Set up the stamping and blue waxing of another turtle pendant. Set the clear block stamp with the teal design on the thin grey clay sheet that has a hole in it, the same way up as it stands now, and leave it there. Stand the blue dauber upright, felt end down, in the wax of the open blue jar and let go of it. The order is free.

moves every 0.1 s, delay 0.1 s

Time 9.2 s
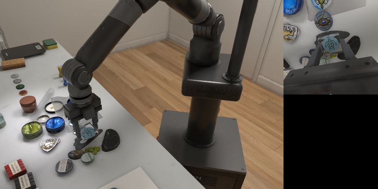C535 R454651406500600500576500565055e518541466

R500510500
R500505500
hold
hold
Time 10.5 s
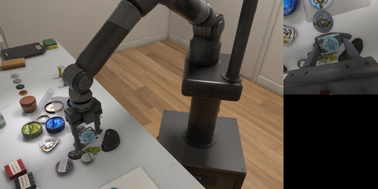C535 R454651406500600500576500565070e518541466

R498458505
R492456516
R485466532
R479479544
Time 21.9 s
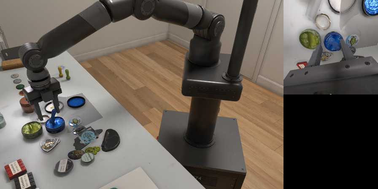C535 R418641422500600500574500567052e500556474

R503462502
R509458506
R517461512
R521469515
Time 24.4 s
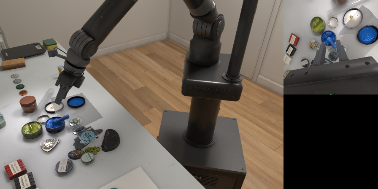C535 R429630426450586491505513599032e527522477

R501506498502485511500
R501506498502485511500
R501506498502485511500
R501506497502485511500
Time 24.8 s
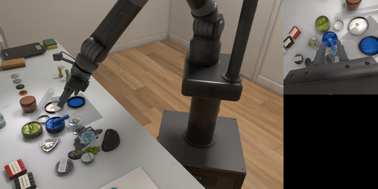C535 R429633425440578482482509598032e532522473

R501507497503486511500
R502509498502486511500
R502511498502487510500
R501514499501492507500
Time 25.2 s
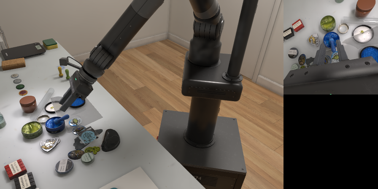C535 R430636424433569471462501592032e540528462

R501517499e507519479
R500512500e503512488
R500505500500500500500e501505495
Re500501499
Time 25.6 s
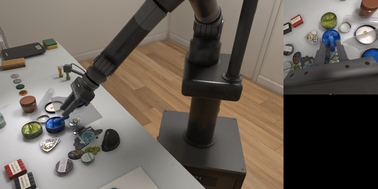C535 R430641424432567469459500591032e542533456

hold
R500500501
R500505500
R500512500
R500515499
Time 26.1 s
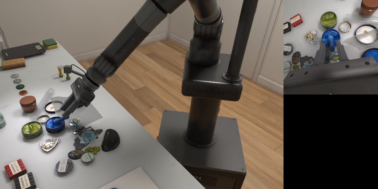C535 R430644424432567469459500591032e541535455

R500514500
R500510499
R500508500
R501504500
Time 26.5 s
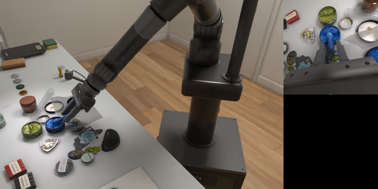C535 R430649423432567469459500591032e541538452

hold
hold
hold
R500500500500500500468
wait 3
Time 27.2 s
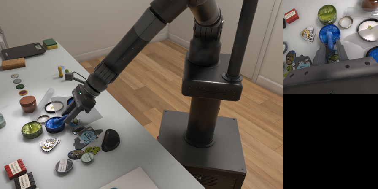C535 R430649423432567469459500591027e541539452

hold
hold
R500495500
R500486500500501499500
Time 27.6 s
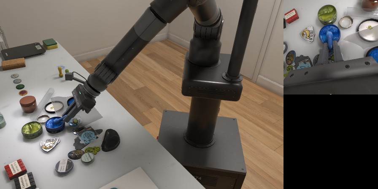C535 R430649423432567469459500591016e541538452

R500482500499504496500
R501485501497508491500
R501490501495511487500
R500492501495512486500
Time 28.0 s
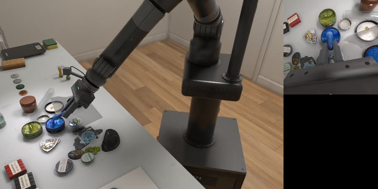C535 R430643424436572473467506594016e535529464

R500493500495512486500
R500494500495513486500
R499494499495513486500
R499494499495512485500
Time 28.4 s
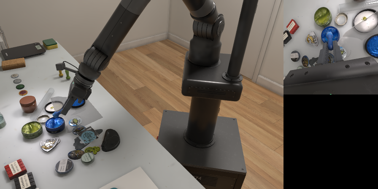C535 R430640424446582478487518598016e523524479

R498494499495512486500
R497496499495513486500
R497498498495513486500
R496498499495512486500e479510517
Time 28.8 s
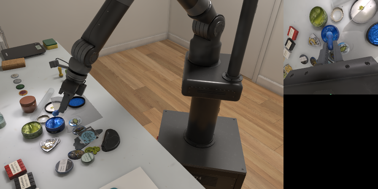C535 R429638423460590481510525596016e514526488

R496497498495512486500
R496497498495513486500
R496498498495513486500
R495499498495513486500
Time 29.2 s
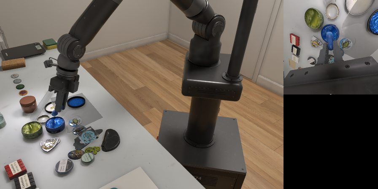C535 R428637423476595480532528590016e506531492

R495499497495513486500
R495499498495513486500
R496499497495512486500
R495500497495512486500
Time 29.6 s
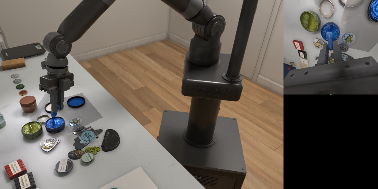C535 R426637422491597476554525580016e500537494

R495499497495513487500
R495499497495513486500
R495499497495513486500
R495500497495513486500
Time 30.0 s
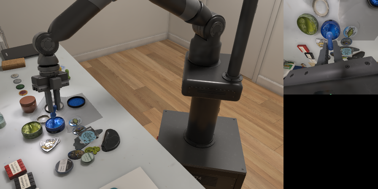C535 R423636421505595469572518567016e495545495

R495499496495513487500
R494499496495513486500
R493499496495511487500
R490499496496510489500
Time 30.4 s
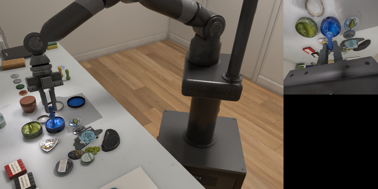C535 R421636419518590460586506551016e490554496

R490499497497507493500
hold
R499500500499501499500
hold
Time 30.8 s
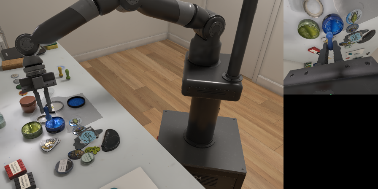C535 R418636418522587456590500544016e487558496

R500500500
R500502500
R499507501
R499511502
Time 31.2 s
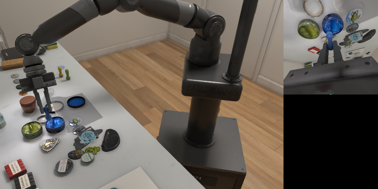C535 R418637418522587455590500544016e487559496

R499511502
R499509501
R499506500
R500504500
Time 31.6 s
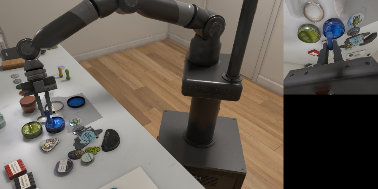C535 R418641419522587455590500544016e486561496

hold
hold
R500501500501500500537
hold
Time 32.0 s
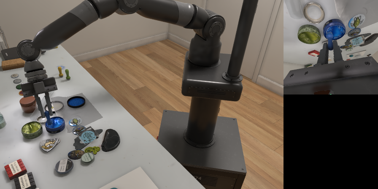C535 R418641419522587455590500544016e486561496

hold
hold
hold
hold
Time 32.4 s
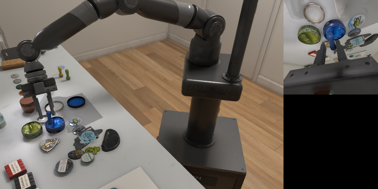C535 R418642419522587456590500544039e486561496

hold
hold
R499495502
R498488506
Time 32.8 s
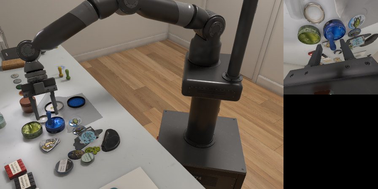C535 R418641419522587456590500544053e486561496

R496477512
R495467517
R501462521
R512464521
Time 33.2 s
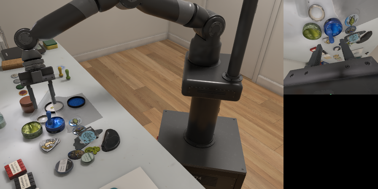C535 R416629425522587456590500544053e488553501

R519471519
R519479514
R513487510
hold
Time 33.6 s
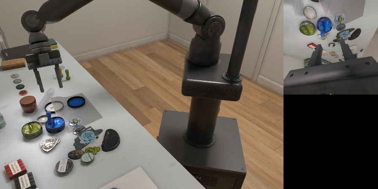C535 R423620432521587456590500544053e494540507

hold
hold
hold
hold
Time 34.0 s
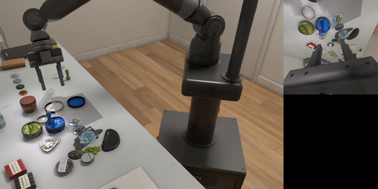C535 R424619432522587456590500544053e494540507

hold
hold
hold
hold
